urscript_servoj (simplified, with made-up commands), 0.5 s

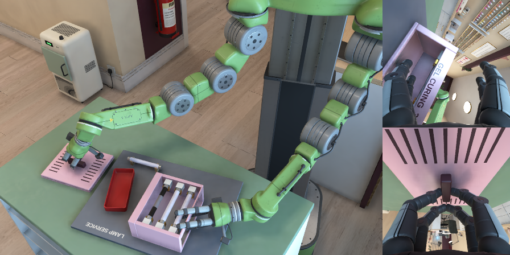R joints 45 39 25 36 128 94 109, 489 -740 44, -2 -52 -85, 100 -4 0, 11, tips 18 -13 145, 18 14 146, -18 4 144, -18 -5 145. L joints -26 21 35 26 112 -43 116, 660 -254 101, 46 -89 -1, 43 21 87, 126, tips 18 74 147, 18 -75 146, -18 -74 147, -18 74 147. Torso joints 684. Base. Camera 1236 15 1077, -68 -26 -69, -31 95 -4
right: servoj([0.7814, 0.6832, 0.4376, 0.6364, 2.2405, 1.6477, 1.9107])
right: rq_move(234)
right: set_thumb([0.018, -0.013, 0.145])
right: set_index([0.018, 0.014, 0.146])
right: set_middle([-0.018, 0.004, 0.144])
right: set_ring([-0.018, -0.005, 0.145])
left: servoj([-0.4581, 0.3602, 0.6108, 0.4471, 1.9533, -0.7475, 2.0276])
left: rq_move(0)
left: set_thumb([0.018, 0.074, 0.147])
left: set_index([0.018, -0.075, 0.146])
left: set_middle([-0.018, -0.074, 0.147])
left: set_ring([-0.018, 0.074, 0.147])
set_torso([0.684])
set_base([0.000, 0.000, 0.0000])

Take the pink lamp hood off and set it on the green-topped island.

right: servoj([0.7811, 0.6852, 0.4345, 0.6356, 2.2429, 1.6434, 1.9120])
right: rq_move(225)
right: set_thumb([0.018, -0.016, 0.145])
right: set_index([0.018, 0.016, 0.145])
right: set_middle([-0.018, 0.006, 0.144])
right: set_ring([-0.018, -0.007, 0.145])
left: servoj([-0.4584, 0.3636, 0.6039, 0.4458, 1.9558, -0.7478, 2.0220])
left: set_index([0.018, -0.082, 0.143])
set_base([0.000, 0.000, 0.0001])
